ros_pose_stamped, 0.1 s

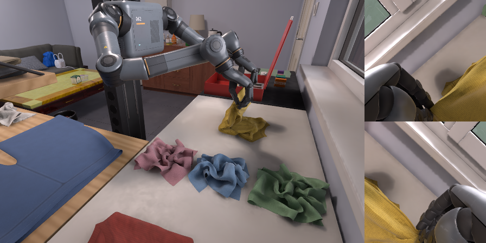R 663 -151 914, 2 0 -100, 97 25 1, 0, tips 16 46 120, 24 56 124, 6 57 123, -13 54 121. L 628 65 911, 1 -2 -100, -100 -4 -1, 0, tips 16 -44 122, 24 -56 125, 6 -56 124, -13 -50 121. Base. Camera 840 -844 1199, -46 75 -47, 85 52 0
right_pose: {position: {x: 0.6626, y: -0.1506, z: 0.9139}, orientation: {x: 0.613, y: 0.790, z: 0.003, w: 0.007}}
right_gripper: {position: 0.0000}
right_thumb: {thumb_x: 0.0159, thumb_y: 0.0461, thumb_z: 0.1203}
right_index: {index_x: 0.0244, index_y: 0.0564, index_z: 0.1236}
right_middle: {middle_x: 0.0056, middle_y: 0.0570, middle_z: 0.1235}
right_ring: {ring_x: -0.0132, ring_y: 0.0536, ring_z: 0.1210}
left_pose: {position: {x: 0.6283, y: 0.0652, z: 0.9114}, orientation: {x: 0.720, y: -0.694, z: 0.011, w: 0.003}}
left_gripper: {position: 0.0000}
left_thumb: {thumb_x: 0.0159, thumb_y: -0.0437, thumb_z: 0.1217}
left_index: {index_x: 0.0243, index_y: -0.0559, index_z: 0.1245}
left_middle: {middle_x: 0.0056, middle_y: -0.0557, middle_z: 0.1241}
left_ring: {ring_x: -0.0129, ring_y: -0.0504, ring_z: 0.1212}
base: {forward: 0.0000, left: 0.0000, turn_left: 0.000}

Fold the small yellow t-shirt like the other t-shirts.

right_pose: {position: {x: 0.6395, y: -0.1539, z: 0.9232}, orientation: {x: 0.608, y: 0.794, z: 0.008, w: 0.006}}
right_thumb: {thumb_x: 0.0213, thumb_y: 0.0712, thumb_z: 0.1057}
right_index: {index_x: 0.0235, index_y: 0.0393, index_z: 0.1157}
right_middle: {middle_x: 0.0056, middle_y: 0.0484, middle_z: 0.1194}
right_ring: {ring_x: -0.0133, ring_y: 0.0539, ring_z: 0.1210}
left_pose: {position: {x: 0.6058, y: 0.0620, z: 0.9201}, orientation: {x: 0.716, y: -0.698, z: 0.013, w: 0.001}}
left_thumb: {thumb_x: 0.0221, thumb_y: -0.0738, thumb_z: 0.1050}
left_index: {index_x: 0.0223, index_y: -0.0348, index_z: 0.1145}
left_middle: {middle_x: 0.0056, middle_y: -0.0453, middle_z: 0.1189}
left_ring: {ring_x: -0.0131, ring_y: -0.0511, ring_z: 0.1212}
